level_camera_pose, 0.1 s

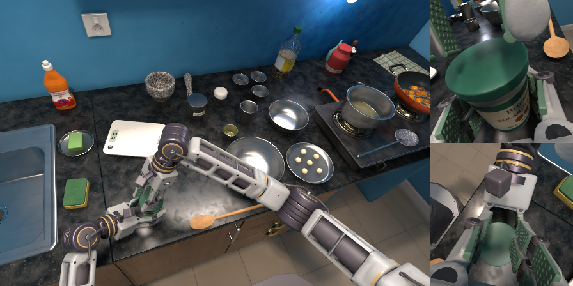R -118 721 318, -34 91 -25, -58 1 82, 38. L -108 818 330, 67 46 58, 65 0 -76, 65. Camera 857, 9 80 59, 99 -12 0
R471680329466591475442501582038 L473705332567546558565500424065

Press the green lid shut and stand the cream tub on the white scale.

R470682329 L473705333567546558565500424062
